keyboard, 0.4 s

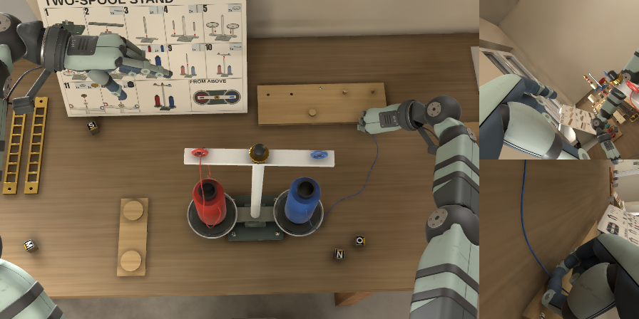R 288 1166 520, -9 88 46, -98 0 -20, 0, tips 14 33 89, 16 42 92, 5 37 56, -8 35 50. L -150 724 386, 62 77 -13, -78 63 -2, 61, tips 13 11 103, 12 -89 104, 5 -37 62, -8 -34 55. Base. Camera 1935, -1 94 35, 100 1 0

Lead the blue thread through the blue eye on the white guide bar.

R> d1 r29 s9 thumb 0 -1 1 middle 0 -1 2 ring 0 0 1
